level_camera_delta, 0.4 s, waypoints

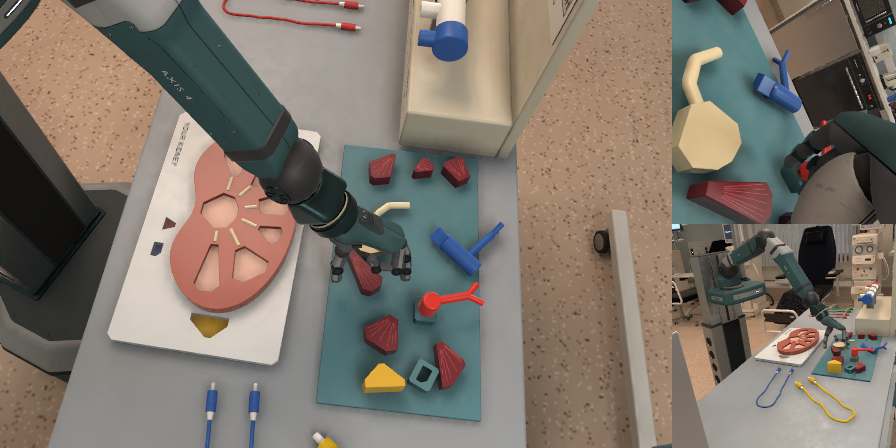R 93 763 296, 1 94 -33, 100 0 4, 58, tips 15 -3 124, 15 97 125, 6 43 74. Camera 1664, 5 90 44, 100 -5 0

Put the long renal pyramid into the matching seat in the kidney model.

R500518500500500500499t500499500i500500500m500500500
